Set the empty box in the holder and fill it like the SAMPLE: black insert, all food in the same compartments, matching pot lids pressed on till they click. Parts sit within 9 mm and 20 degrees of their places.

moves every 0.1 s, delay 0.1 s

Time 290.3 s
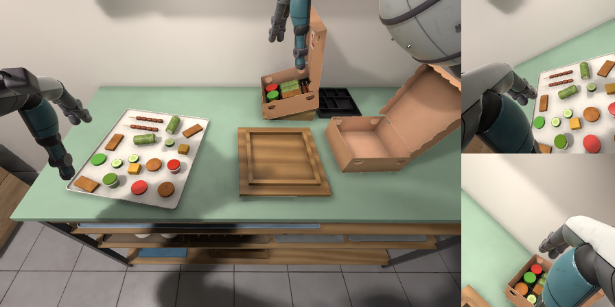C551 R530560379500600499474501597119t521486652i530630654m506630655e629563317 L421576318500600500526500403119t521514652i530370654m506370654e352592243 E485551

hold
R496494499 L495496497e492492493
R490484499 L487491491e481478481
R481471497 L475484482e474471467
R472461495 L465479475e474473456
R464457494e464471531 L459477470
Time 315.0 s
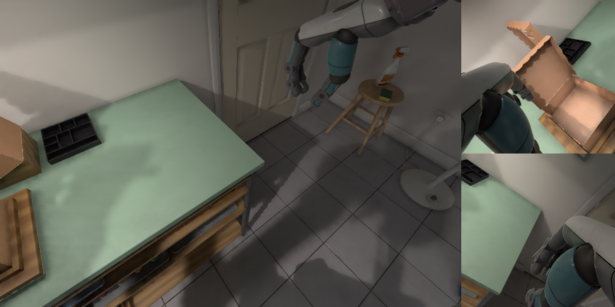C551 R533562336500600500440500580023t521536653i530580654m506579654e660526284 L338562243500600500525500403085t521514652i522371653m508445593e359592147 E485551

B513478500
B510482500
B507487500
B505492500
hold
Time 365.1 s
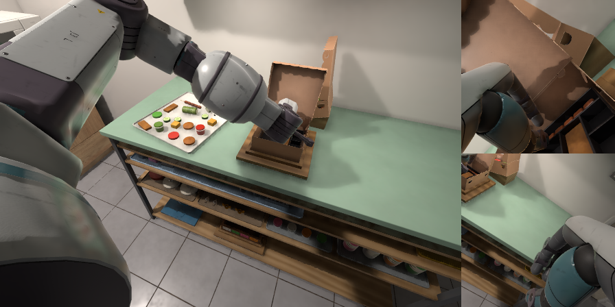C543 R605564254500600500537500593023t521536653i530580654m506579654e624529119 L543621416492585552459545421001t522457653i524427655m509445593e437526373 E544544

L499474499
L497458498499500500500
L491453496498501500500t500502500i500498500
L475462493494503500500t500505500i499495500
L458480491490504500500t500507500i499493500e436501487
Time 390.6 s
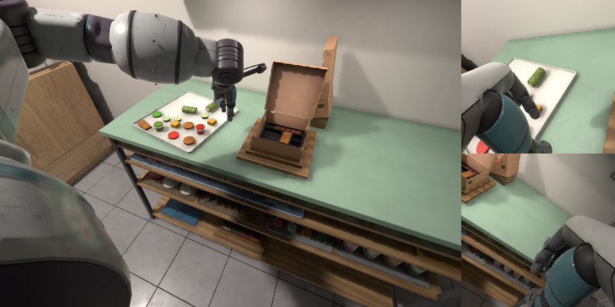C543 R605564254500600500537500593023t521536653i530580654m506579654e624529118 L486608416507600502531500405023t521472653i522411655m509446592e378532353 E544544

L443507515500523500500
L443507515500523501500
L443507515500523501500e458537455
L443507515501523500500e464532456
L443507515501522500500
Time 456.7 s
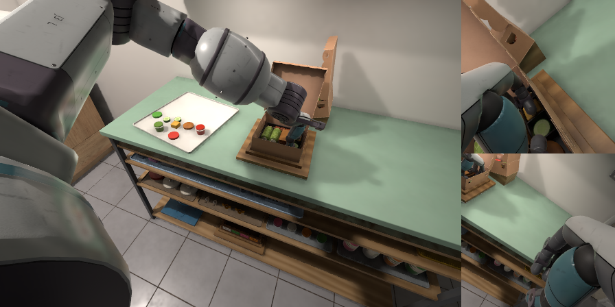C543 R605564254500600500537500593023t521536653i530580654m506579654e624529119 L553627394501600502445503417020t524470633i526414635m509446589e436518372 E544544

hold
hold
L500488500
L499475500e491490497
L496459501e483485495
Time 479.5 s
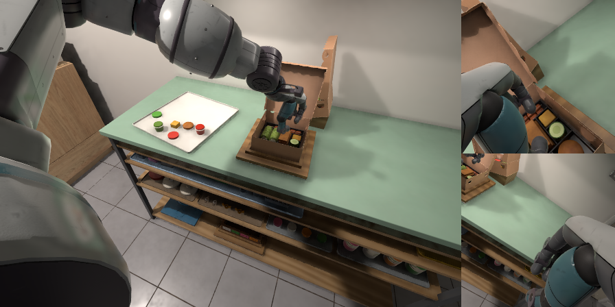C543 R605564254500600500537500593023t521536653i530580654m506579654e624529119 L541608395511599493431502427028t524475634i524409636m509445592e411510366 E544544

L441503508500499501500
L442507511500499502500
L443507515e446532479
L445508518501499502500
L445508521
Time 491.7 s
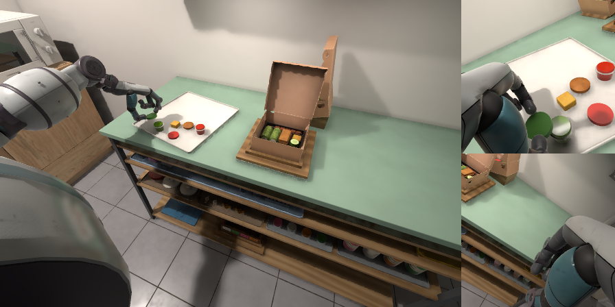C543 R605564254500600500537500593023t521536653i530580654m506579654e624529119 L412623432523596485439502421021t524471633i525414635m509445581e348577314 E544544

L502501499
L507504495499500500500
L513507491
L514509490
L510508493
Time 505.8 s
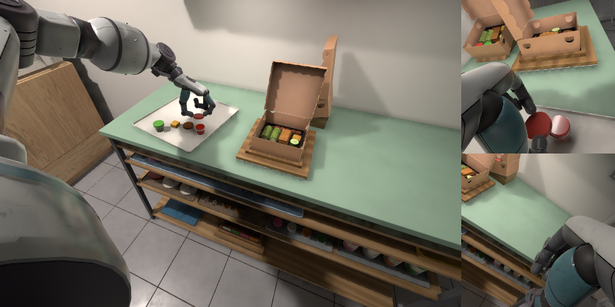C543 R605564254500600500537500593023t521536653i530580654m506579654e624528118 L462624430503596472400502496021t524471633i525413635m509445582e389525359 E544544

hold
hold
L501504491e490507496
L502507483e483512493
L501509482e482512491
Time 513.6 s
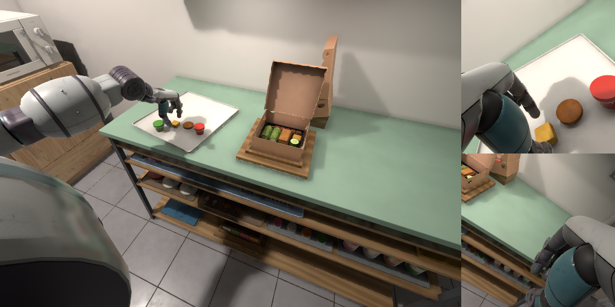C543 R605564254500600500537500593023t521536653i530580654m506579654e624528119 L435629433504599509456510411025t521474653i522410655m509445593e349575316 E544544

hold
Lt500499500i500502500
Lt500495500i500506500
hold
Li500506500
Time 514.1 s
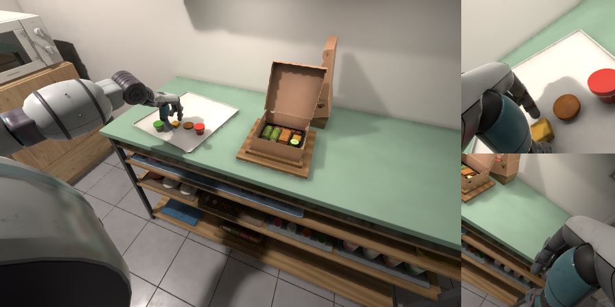C543 R605564254500600500537500593023t521536653i530580654m506579654e624529119 L435631433504599509456510411022t521472653i522414655m509445593e349576316 E544544

Lt500496500i501506500
L500502500500500500500t500496500i501506500
Lt500496500i501506500
Lt500499499i500502499
Lt501495499i501505498m500500497
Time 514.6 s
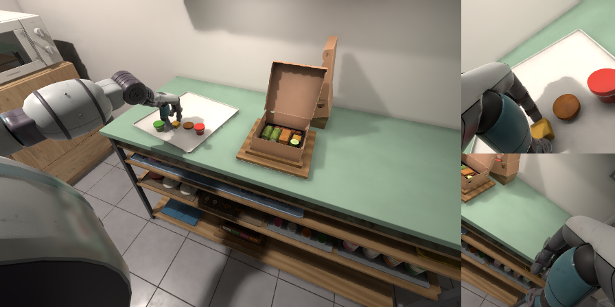C543 R605564254500600500537500593023t521536653i530580654m506579654e624529119 L435631433504599509456510411015t521468653i523420655m509445593e349575316 E544544

Lt501494499i501506498m500501496
hold
Lm500500496
Lt501494499m500500496
Lm500500496
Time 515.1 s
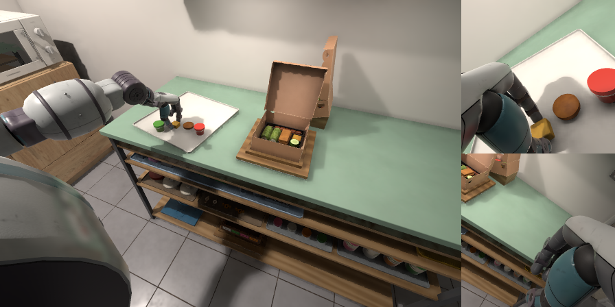C543 R605564254500600500537500593023t521536653i530580654m506579654e624529119 L435631433504599509456510411013t521468653i524422654m509446587e349575316 E544544

Lt501494499m500500496
hold
L500495500m500500496
L501484500
L508470498
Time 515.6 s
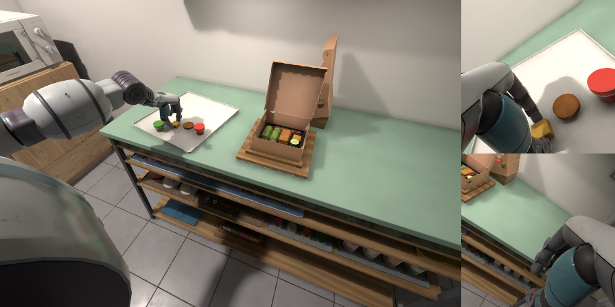C543 R605564254500600500537500593023t521536653i530580654m506579654e624529119 L435630433504599509456510411012t521467653i524422654m509446581e349575316 E544544

L519461495t501494499m500499499
L532460491
L543467488
L549476487499499501500
L552482487e513467530
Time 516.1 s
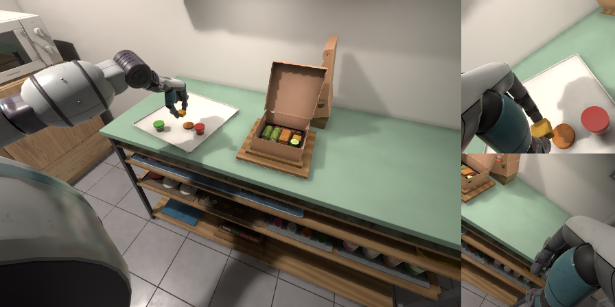C543 R605564254500600500537500593023t521536653i530580654m506579654e624528119 L450612429505599510456511411012t522466653i524422654m509445580e353568324 E544544

L553486486e515462531
L554488485
L554489485500499500500
L554490486
L555492486
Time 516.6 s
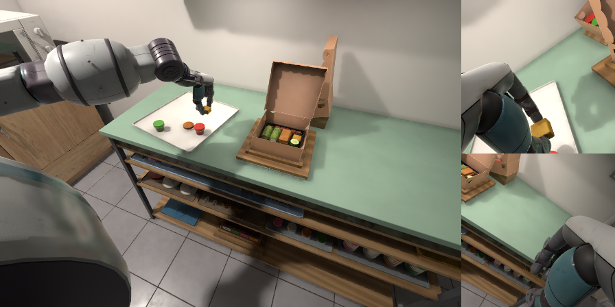C543 R605564254500600500537500593023t521536653i530580654m506579654e624528119 L477606422504600509458510410012t522466653i524422654m509445580e363545341 E544544

L555493486500499500500
L554493485e544444530
L554494485e550453528
L555496485
L555497486500499500500
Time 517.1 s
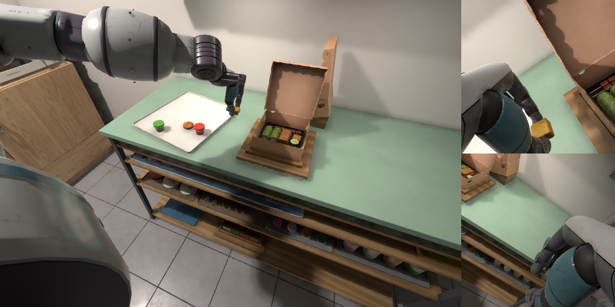C543 R605564254500600500537500593023t521536653i530580654m506579654e624528119 L505602415504600509458510410012t522466653i524422654m509445580e387518357 E544544

L555498486
L555499486
L556500486
L555502486
L553503486500499499500
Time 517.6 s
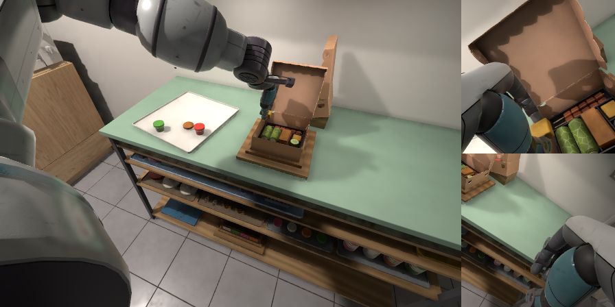C543 R605564254500600500537500593023t521536653i530580654m506579654e624528119 L534602408503600509459509409012t522466653i524422654m509445580e417504365 E544544

L548504487
L540503489
L530503492501500500500
L518501496
L508500498
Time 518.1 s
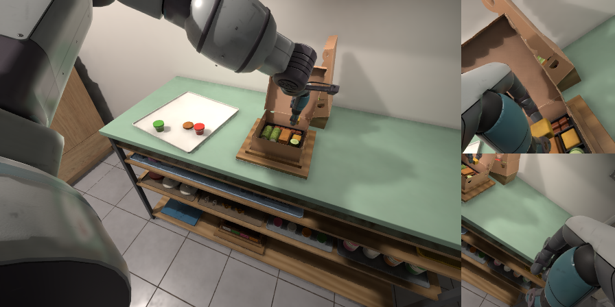C543 R605564254500600500537500593023t521536653i530580654m506579654e624528119 L554604402503600509460510409012t522466653i524422654m509445580e438501368 E544544

hold
L499500500
hold
hold
hold
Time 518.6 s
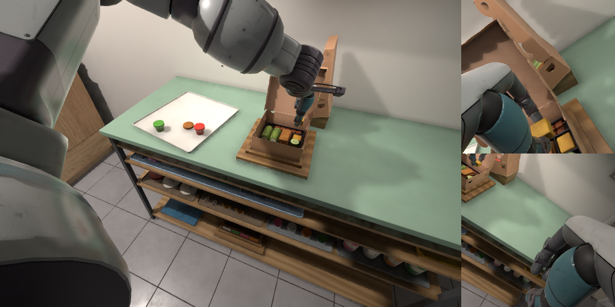C543 R605564254500600500537500593023t521536653i530580654m506579654e624528119 L555604402504599509460510409012t522466653i524422654m509445580e438501368 E544544

L502509500
L503519500
L505528501
L505527502e511515505
L503523501e507516505
L501515500t501496499i500503499e504510503
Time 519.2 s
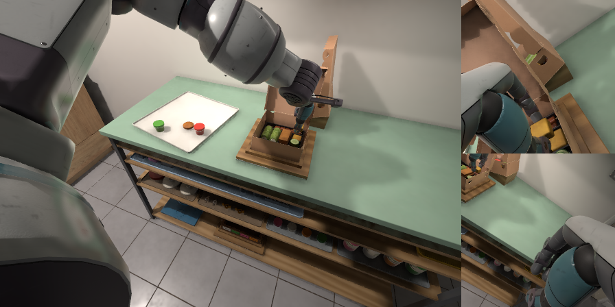C543 R605564254500600500537500593023t521536653i530580654m506579654e624528118 L557615402504600509460510409012t522466653i524422654m509445580e443506370 E544544

L500507500t500499500i500501500
Lt500501500i500499500
hold
Lt500501500i500499500
Lt500501500
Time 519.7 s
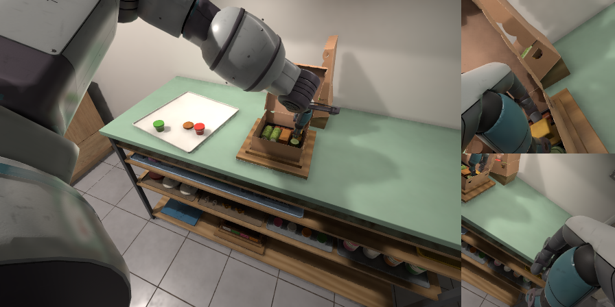C543 R605564254500600500537500593023t521536653i530580654m506579654e624528119 L557617402504600509460510409015t521468653i524420654m509445580e444508370 E544544

Lt500503500i500497500
Lt500505500i499495500
Lt500503500m500500501
Lt500501500i499497500m500501506
Li499498500m500500507
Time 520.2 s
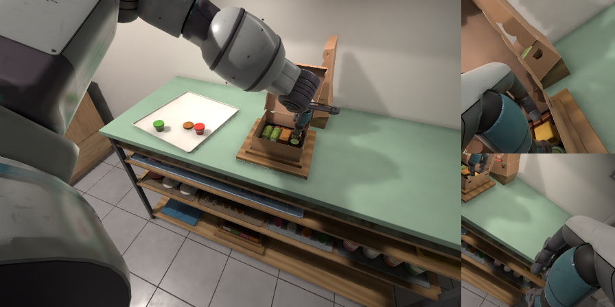C543 R605564254500600500537500593023t521536653i530580654m506579654e624528119 L557617402504600509460510409021t521472653i523415655m509445581e444508370 E544544

Li500498500m500500508
Lm500500503
Lm500500503
Lm500500503
hold
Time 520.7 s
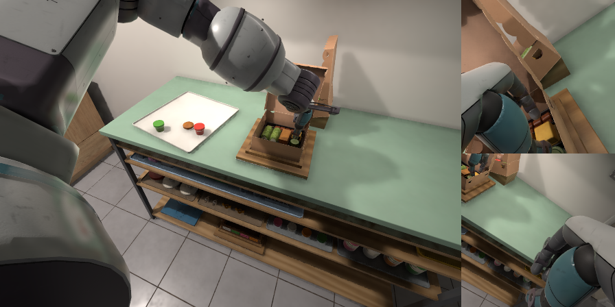C543 R605564254500600500537500593023t521536653i530580654m506579654e624528119 L557617402504600509460510409022t521472653i523413655m509446590e444508370 E544544

L500494500m500500502
L500482500m500500502
L494469501500501500500
L483460502500503500500
L468466506499507500500t500504500i499496500
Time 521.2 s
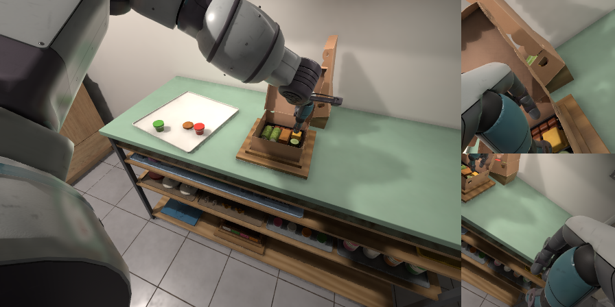C543 R605564254500600500537500593023t521536653i530580654m506579654e624528119 L554607403504599509458510410022t521472653i523413655m509446593e437503368 E544544

L454482510498511500500t500507500i499492500
L444499512498513500500t500508500i499492500
L442506513498514500500t500505500
L442508513498514501500
L443508512498514501500
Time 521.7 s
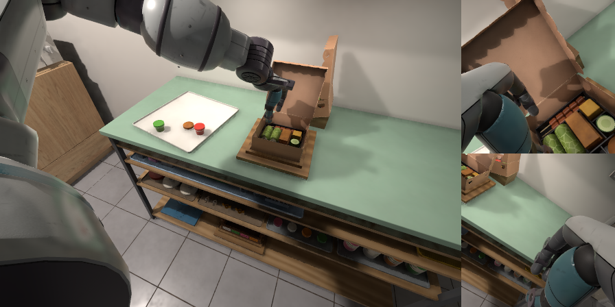C543 R605564254500600500537500593023t521536653i530580654m506579654e624529118 L528604408505600506440508421034t521480653i521404655m509446593e404508362 E544544

L443508511499514501500
L443509512499514501500
L443509512498514501500e444545475
L443509513498514501500e448553473
L443509512499515501500
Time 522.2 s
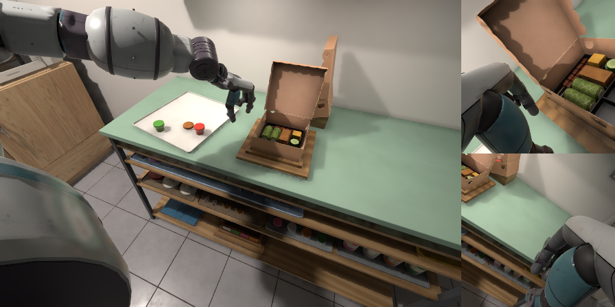C543 R605564254500600500537500593023t521536653i530580654m506579654e624529118 L499608414504600504422506437034t521480653i521404655m509446593e374529350 E544544

L444508512499515501500
L444508512499515501500
L443508512499514501500
L443508512499514501500
L442509512499514502500
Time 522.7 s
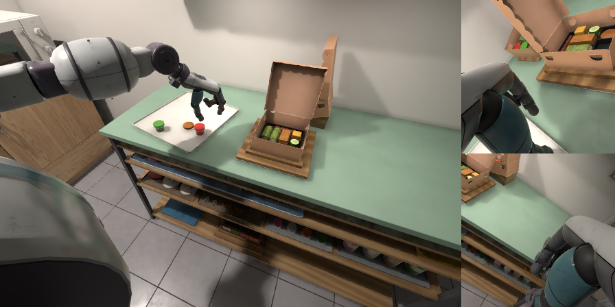C543 R605564254500600500537500593023t521536653i530580654m506579654e624529118 L470612420505600502409505459034t521480653i521404655m509446593e359557335 E544544

L442508513499514502500
L442508513499513503500
L442507513499513503500
L442507513499513503500e498505496
L444507513500512502500e499501499
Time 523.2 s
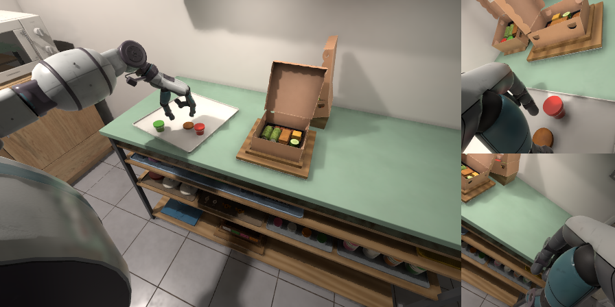C543 R605564254500600500537500593023t521536653i530580654m506579654e624529118 L441617426503600501402503481034t521480653i521404655m509446593e356569329 E544544

L448507512500511502500e500498501
L456505510500509502500e501495504
L467503508499507503500e502493505
L479502505499504503500e502494505
Le501495503
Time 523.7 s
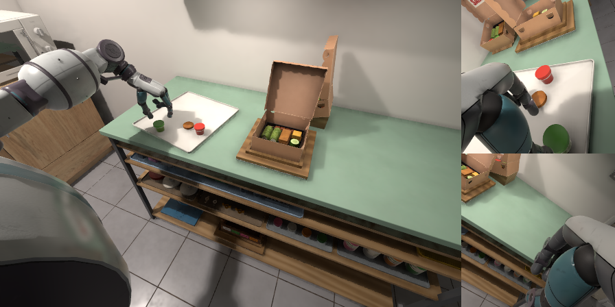C543 R605564254500600500537500593023t521536653i530580654m506579654e624529118 L421620430501600500400501495034t521480653i521404655m509446593e357569329 E544544

hold
L499499500500500501500
L499499500
L499500499
L500504495
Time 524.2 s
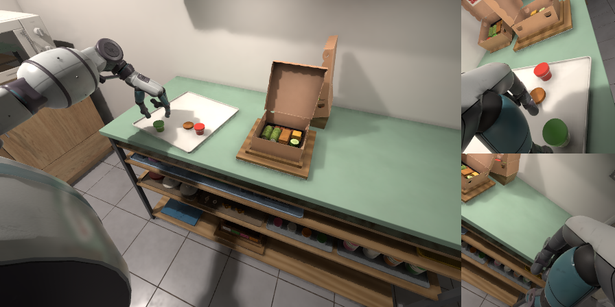C543 R605564254500600500537500593023t521536653i530580654m506579654e624528119 L420619430500600500400500496034t521480653i521404655m509446593e356568329 E544544

L499509490
L499514491
L500515495
L501514499
L501510500
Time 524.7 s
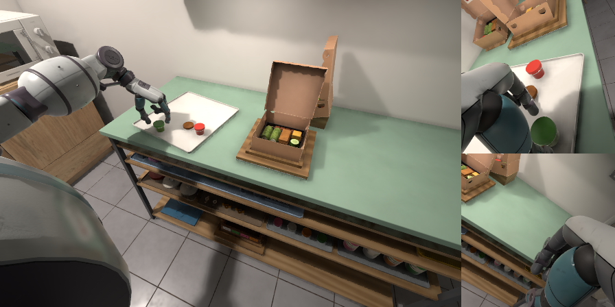C543 R605564254500600500537500593023t521536653i530580654m506579654e624528119 L420626426500600500400500496034t521480653i521404655m509446593e355572326 E544544

L500506500
hold
hold
Lt500497500i500502500
Lt500494500i500505500
Lt500494500
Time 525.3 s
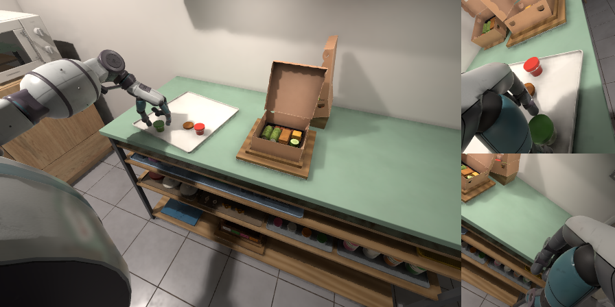C543 R605564254500600500537500593023t521536653i530580654m506579654e624528119 L420627426500600500400500496032t521478653i521405655m509446593e356573326 E544544

Lt500496500i500505500
Lt500496500i500505500
Li501505500
Lt500501500i500501500
Lt500498499i500503499m500500499
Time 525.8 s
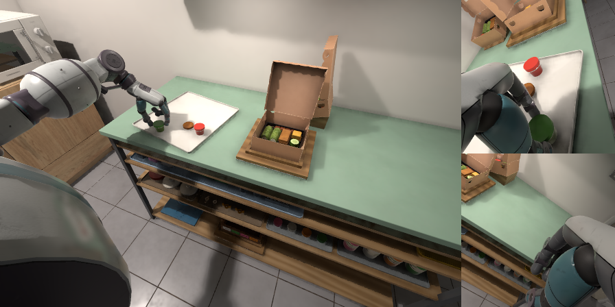C543 R605564254500600500537500593023t521536653i530580654m506579654e624528119 L420627426500600500400500496024t521473653i522411655m509446593e356573326 E544544

Lt501494499i501506499m500501496
hold
Lt501494499m500500496
Lt500494499i500506499m500500496
Lm500500496
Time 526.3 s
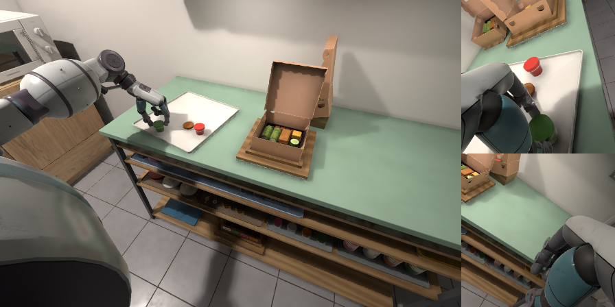C543 R605564254500600500537500593023t521536653i530580654m506579654e624528119 L420627426500600500400500496023t522472653i523412655m509446588e356573326 E544544

Lm500500496
hold
Li501506499m500500496
L500494500
L501483500
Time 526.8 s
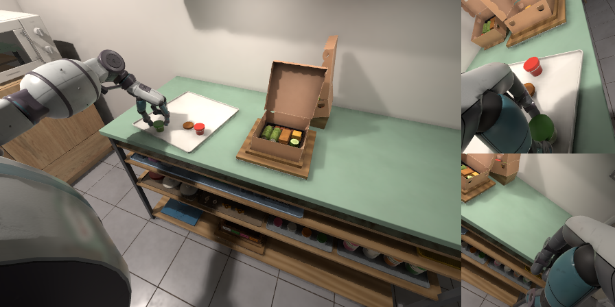C543 R605564254500600500537500593023t521536653i530580654m506579654e624528119 L420627426500600500400500496023t521472653i522412655m509446582e355573326 E544544

L507470498t501494499m500499498
L518461494500501501500e499487504
L531461489e500485506
L541467486
L547477485500501500500
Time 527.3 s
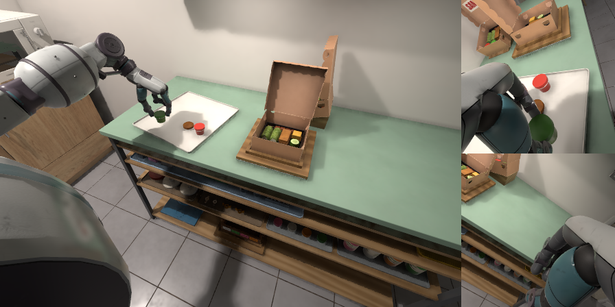C543 R605564254500600500537500593023t521536653i530580654m506579654e624528119 L429611424499600500400499496023t522472653i522412655m509445580e356568328 E544544

L551482485500502500500
L552486484499502499500
L552488483
L552490483500501499500
L553491483500502499500
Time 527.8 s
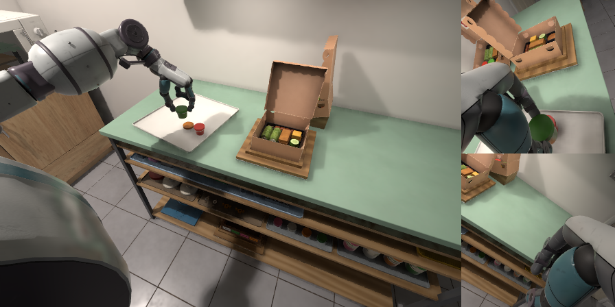C543 R605564254500600500537500593023t521536653i530580654m506579654e624528119 L455603416499600500400499499023t522472653i522412655m509445580e359558335 E544544

L554492483
L554493483500501499500
L553494484500501499500
L553495484e526448522
L554497484500501499500e530451521
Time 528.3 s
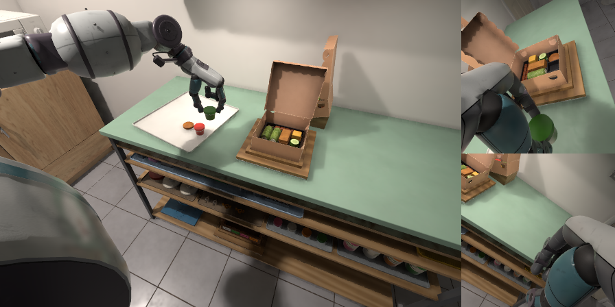C543 R605564254500600500537500593023t521536653i530580654m506579654e624528119 L483599408499600500400499502023t522472653i522412655m509445580e369533346 E544544

L554498484500502499500e536457522
L554499484
L554500484
L554502483500501499500
L554502484
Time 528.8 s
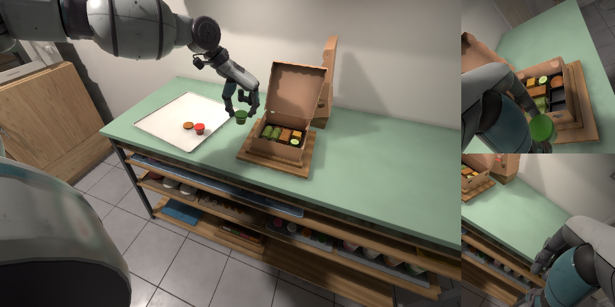C543 R605564254500600500537500593023t521536653i530580654m506579654e624528119 L510599399499600500400499504023t522472653i522412655m509445580e390513357 E544544

L552504485500501499500
L548504487
L539504489500501499500
L529503492
L517502496
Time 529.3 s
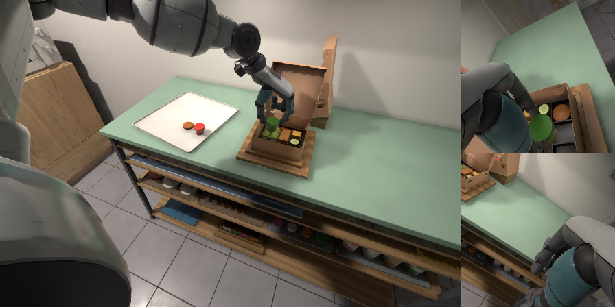C543 R605564254500600500537500593023t521536653i530580654m506579654e624528119 L534601392498600499400499507023t522472653i522412655m509445580e410504363 E544544

L507501498
hold
hold
hold
L500501500
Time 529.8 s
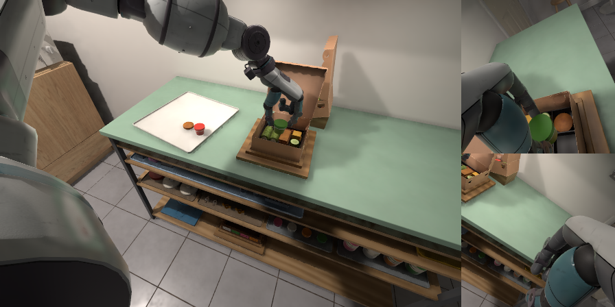C543 R605564254500600500537500593023t521536653i530580654m506579654e624529119 L537601391499600499400499506023t522472653i522412655m509445580e412504364 E544544

L500509499
L499518498501500499500
L498530497
L498537497
L498537497
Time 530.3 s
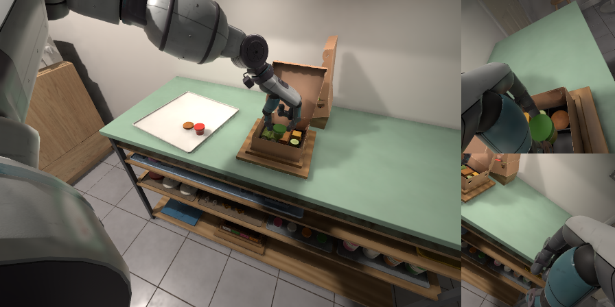C543 R605564254500600500537500593023t521536653i530580654m506579654e624529119 L536610390500600500400500507023t522472653i522412655m509445580e413508365 E544544

L499531498e507507504
L499522499
L500514500t500496499i500505499
L500507500t500499500i500502500
Lt500501500i500499500
